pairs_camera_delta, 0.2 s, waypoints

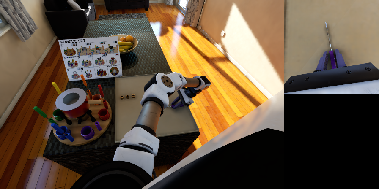R 208 70 840, -56 60 57, -14 -75 65, 25. Base. Camera 1435, 0 -65 -76

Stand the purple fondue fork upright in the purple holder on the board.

position x=+0 y=+0 z=+0 rotation rx=+0.1 ry=+0.0 rz=+0.0 grip=-25 | base forward=+0 left=+0 turn_left=+0.0
